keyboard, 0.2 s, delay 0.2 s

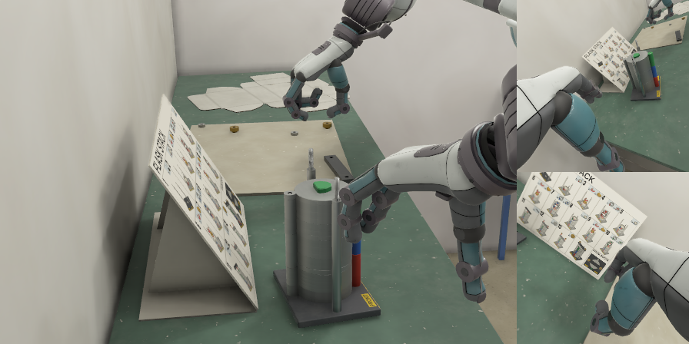R 105 425 1394, -1 100 -4, -98 -1 -20, 22, tips 24 28 134, 25 88 136, 8 54 93. L 155 358 669, -4 97 23, 69 19 -70, 119, tips 22 14 152, 30 -130 154, 6 -130 154. Base. Camera 620, -1 36 93, 100 4 0

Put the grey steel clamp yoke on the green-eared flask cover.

R> d14 f14 w42 i1 e1 x1
